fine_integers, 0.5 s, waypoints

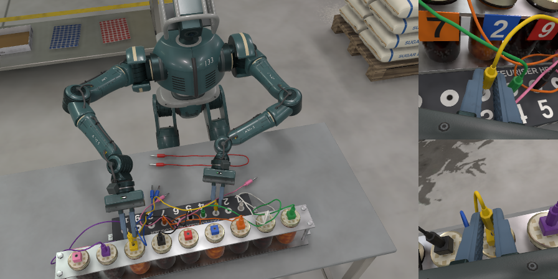R 727 -306 1034, 87 0 -49, 0 -100 0, 14. L 613 -19 912, 82 -29 -50, -33 -94 0, 14. Base. Camera 1271 -176 2050, -64 13 -76, 21 98 -1
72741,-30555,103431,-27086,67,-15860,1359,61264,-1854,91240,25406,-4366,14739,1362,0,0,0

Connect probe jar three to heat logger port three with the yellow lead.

72720,-30427,102357,-27090,110,-15860,0,61263,-1841,90179,25439,-4358,14702,0,11,10,2
